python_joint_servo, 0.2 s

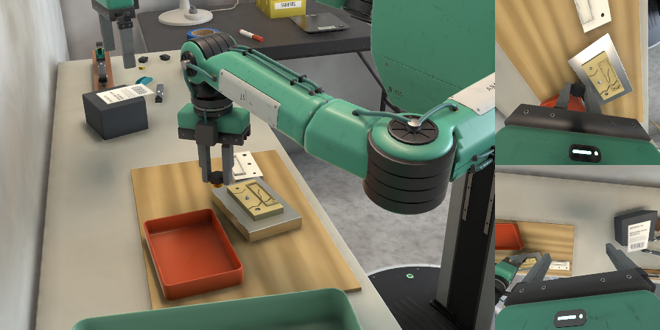R joints 112 45 -98 88 -75 98 -137, 631 -288 247, 0 0 -100, 0 -100 0, 110. L joints 83 13 -81 92 83 -98 123, 559 -37 85, 0 0 -100, -70 72 0, 27. Torso joints 510. Camera 940 818 604, -40 -78 -47, -88 47 -3
right.servo_j([1.957, 0.790, -1.709, 1.535, -1.307, 1.716, -2.396])
right.gripper.move(0.110)
left.servo_j([1.451, 0.223, -1.407, 1.612, 1.451, -1.712, 2.141])
left.gripper.move(0.027)
torso.move(0.510)

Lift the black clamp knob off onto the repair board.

right.servo_j([1.956, 0.791, -1.709, 1.536, -1.307, 1.714, -2.396])
left.servo_j([1.474, 0.175, -1.437, 1.514, 1.461, -1.681, 1.687])
left.gripper.move(0.017)
torso.move(0.511)
